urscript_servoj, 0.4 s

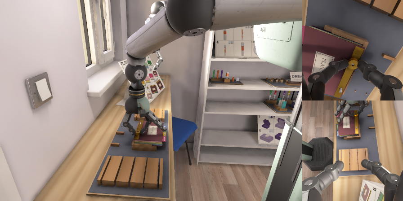R joints 102 62 -104 98 -62 32 133, 541 -245 264, 1 58 -82, 100 0 1, 31, tips 0 -25 145, 23 100 132, 0 24 147, -23 102 129. L joints 87 8 -111 72 -69 3 -9, 568 33 72, 0 0 -100, 96 27 0, 14, tips 0 17 144, 23 -100 132, 0 -14 145, -23 -99 132. Torso joints 861. Base. Camera 473 642 455, 7 -92 -38, -100 -7 0
servoj([1.7742, 1.0783, -1.8167, 1.7081, -1.0750, 0.5611, 2.3249]) # right
rq_move(192) # right
set_thumb([0.000, -0.025, 0.145]) # right
set_index([0.023, 0.100, 0.132]) # right
set_middle([0.000, 0.024, 0.147]) # right
set_ring([-0.023, 0.102, 0.129]) # right
servoj([1.5123, 0.1419, -1.9312, 1.2626, -1.1970, 0.0501, -0.1569]) # left
rq_move(227) # left
set_thumb([0.000, 0.017, 0.144]) # left
set_index([0.023, -0.100, 0.132]) # left
set_middle([0.000, -0.014, 0.145]) # left
set_ring([-0.023, -0.099, 0.132]) # left
set_torso([0.861])
set_base([0.000, 0.000, 0.0000])

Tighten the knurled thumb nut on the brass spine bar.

servoj([1.7787, 1.0785, -1.8152, 1.7093, -1.0792, 0.5634, 2.3270]) # right
set_index([0.023, 0.104, 0.128]) # right
servoj([1.6132, 0.1140, -2.1026, 1.3134, -1.0585, 0.1690, -0.8617]) # left
rq_move(254) # left
set_thumb([0.000, 0.002, 0.138]) # left
set_index([0.023, -0.091, 0.139]) # left
set_middle([0.000, 0.009, 0.135]) # left
set_ring([-0.023, -0.090, 0.139]) # left
set_torso([0.858])
set_base([0.000, 0.000, 0.0002])
